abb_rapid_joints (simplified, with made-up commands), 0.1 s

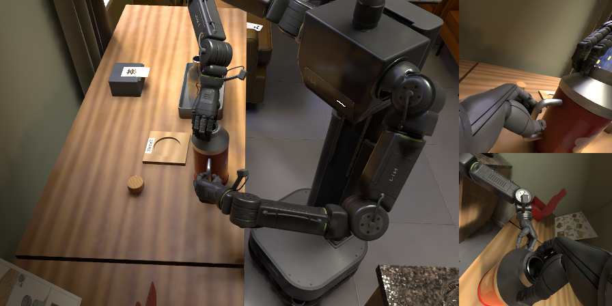R joints 120 56 -125 133 70 -43 44, 425 -129 216, -1 -3 -100, 75 67 -3, 67, tips 13 0 104, 18 79 105, 3 80 105, -11 80 102, -23 78 91. L joints 32 20 -41 86 89 -56 11, 479 -55 112, -50 -71 -50, -82 58 0, 12, tips 13 -27 104, 18 -52 105, 3 -52 105, -11 -52 102, -23 -54 91. Torso joints 763. Base. Camera 824 533 964, -39 -55 -74, -83 56 2
T_ROB_R: MoveAbsJ [120.0,55.7,-125.4,133.3,69.9,-43.3,44.0], v10, fine, tool0;
T_ROB_R: g_MoveTo 67.3;
T_ROB_R: Set_thumb [12.6,-0.4,104.5];
T_ROB_R: Set_index [17.6,79.3,105.1];
T_ROB_R: Set_middle [2.9,79.5,105.2];
T_ROB_R: Set_ring [-11.0,79.6,102.5];
T_ROB_R: Set_little [-22.9,77.8,90.6];
T_ROB_L: MoveAbsJ [32.4,19.6,-41.3,86.4,88.6,-56.3,10.8], v10, fine, tool0;
T_ROB_L: g_MoveTo 11.9;
T_ROB_L: Set_thumb [12.9,-27.1,104.3];
T_ROB_L: Set_index [17.6,-51.5,105.4];
T_ROB_L: Set_middle [3.1,-51.8,105.5];
T_ROB_L: Set_ring [-10.8,-52.3,102.1];
T_ROB_L: Set_little [-23.1,-53.5,91.2];
Set_torso [763.0];
Set_base [0.0,0.0,0.0];

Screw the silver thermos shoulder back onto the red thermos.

T_ROB_R: MoveAbsJ [111.2,58.2,-116.5,122.1,105.8,-41.6,-17.8], v500, fine, tool0;
T_ROB_R: g_MoveTo 67.5;
T_ROB_R: Set_thumb [12.5,-0.3,104.0];
T_ROB_R: Set_middle [2.9,79.3,105.2];
T_ROB_R: Set_ring [-11.0,80.2,102.4];
T_ROB_R: Set_little [-23.6,80.5,89.2];
T_ROB_L: MoveAbsJ [32.5,19.6,-41.3,86.3,88.7,-56.3,10.7], v10, fine, tool0;
T_ROB_L: g_MoveTo 12.1;
T_ROB_L: Set_thumb [12.6,-26.7,104.1];
T_ROB_L: Set_index [17.6,-51.2,105.0];
T_ROB_L: Set_middle [3.2,-51.6,105.4];
T_ROB_L: Set_ring [-10.8,-52.1,102.1];
T_ROB_L: Set_little [-23.9,-52.7,91.2];
Set_base [0.0,-0.1,0.0];
